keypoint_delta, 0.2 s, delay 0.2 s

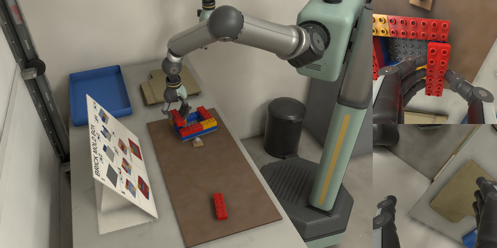R 70 705 1486, 0 100 0, -52 0 -85, 126, tips 0 -75 145, 23 74 147, 0 74 147, -23 74 147. L -86 852 1095, 1 100 1, -91 1 -42, 25, tips 0 23 144, 23 -19 146, 0 -19 147, -23 -20 146. Base. Camera 938, -4 64 77, 100 6 0

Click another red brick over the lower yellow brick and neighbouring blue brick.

R500500500500500500500500500 L497517500519499507491499495t500467484i500518493m500519493r500517494 B500500500
